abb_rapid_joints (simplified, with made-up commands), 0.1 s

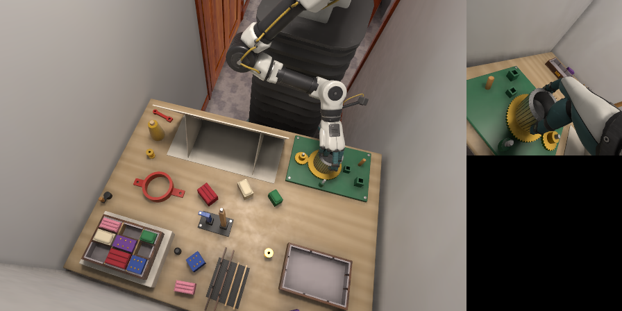R joints -43 13 122 -38 -68 85, 191 -383 86, 8 -15 -98, 45 -88 17, 81, tips 15 0 126, 24 98 127, 6 93 126, -11 43 55, -22 42 50. Torso joints 447. Base. Camera 52 -899 953, -18 40 -90, 92 39 -1
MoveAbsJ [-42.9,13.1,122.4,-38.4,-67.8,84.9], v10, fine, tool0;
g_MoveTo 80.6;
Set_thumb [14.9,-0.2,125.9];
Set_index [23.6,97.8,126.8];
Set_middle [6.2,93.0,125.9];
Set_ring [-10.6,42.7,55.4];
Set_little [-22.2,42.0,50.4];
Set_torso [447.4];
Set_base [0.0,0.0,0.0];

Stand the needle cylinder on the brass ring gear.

MoveAbsJ [-43.0,12.9,122.2,-38.5,-67.5,84.9], v20, fine, tool0;
g_MoveTo 65.2;
Set_thumb [14.6,21.9,127.0];
Set_index [22.5,88.8,128.3];
Set_middle [6.4,79.5,124.5];
Set_ring [-10.3,42.5,55.5];
Set_little [-21.8,42.0,50.3];
Set_base [0.0,0.1,0.0];
